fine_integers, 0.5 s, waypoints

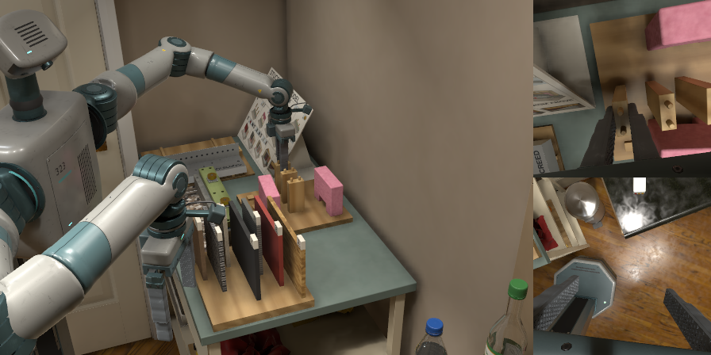R 439 -281 380, 0 0 -100, 0 -100 0, 128. L 453 694 113, 0 0 -100, 49 -87 0, 19. Base. Camera 785 -1100 1146, -18 84 -51, 98 19 -4
43916,-28147,37967,31415,-11,-35,12800,45316,69395,11284,-30370,-7898,-57,1891,0,0,0

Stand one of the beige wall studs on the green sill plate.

43902,-28150,37972,31420,-9,-34,12800,45124,69408,13316,-30361,-7898,-92,16,-13,10,-2
